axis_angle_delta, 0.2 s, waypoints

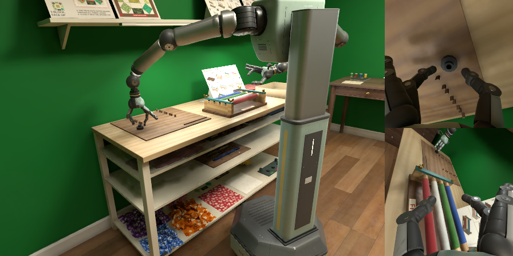R 474 -146 225, 27 92 -27, 70 0 71, 51, tips 0 -35 145, 23 99 133, 0 34 146, -23 102 129. L 493 657 58, -1 -2 -100, 23 97 -3, 50, tips 0 35 145, 23 -102 129, 0 -33 147, -23 -101 131. Base. Camera -905 958 503, 85 -39 -34, -43 -90 -5

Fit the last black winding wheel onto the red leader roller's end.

right position: 0.0 0.0 0.0; gripper: 5.2; thumb: 0.0 0.0 0.0; index: 0.0 0.5 -0.5; middle: 0.0 0.1 0.0; ring: 0.0 0.0 0.0
left position: 0.1 0.0 -1.7; rotation: 0.13 -0.21 -0.97 2.6; gripper: 5.0; thumb: 0.0 0.0 0.0; index: 0.0 0.0 0.0; middle: 0.0 0.0 0.0; ring: 0.0 -0.2 -0.2
base: 0.0 0.0 0.0
